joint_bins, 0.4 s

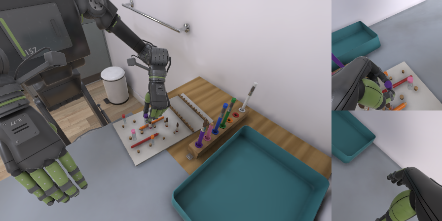R joints 73 34 -57 109 -132 99 -122, 524 -131 245, 0 0 -100, 100 0 0, 96, tips 15 -12 123, 21 106 124, 4 106 125, -13 107 122, -28 104 102. L joints 19 37 -18 118 56 -76 24, 436 146 100, -14 -38 -91, -94 33 0, 3, tips 15 -34 124, 16 -59 125, 7 -44 69, -9 -40 61, -20 -39 55. Torso joints 425. Base. Camera 769 -98 570, -48 49 -73, 70 71 2

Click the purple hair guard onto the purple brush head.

128 128 128 128 128 128 128 255 128 128 128 128 128 128 128 128 128 128 128 128 128 128 128 183 127 129 87 154 103 116 0 128 128 128 128 128 128 128 128 125 127 127 126 128 127 126 128 128 128 128
